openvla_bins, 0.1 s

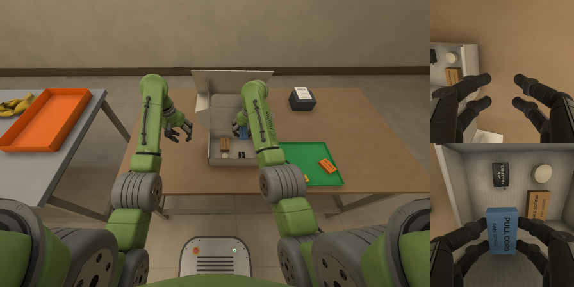R 135 -56 784, 0 46 89, -100 -1 0, 34, tips 19 -25 146, 18 25 146, -18 25 146, -18 -25 146. L -143 -31 712, 17 56 81, -98 10 14, 30, tips 19 23 147, 18 -23 147, -18 -23 146, -18 23 146. Base. Head 0 55. Camera 737, 0 -57 -82

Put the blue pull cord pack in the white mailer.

128 135 139 128 128 128 39 128 128 128 128 128 128 128 128 128 128 128 128 128 128 128 128 128 128 61 128 128 128 128 128 128 128 128 128 128 128 128 128 128 128 128 128
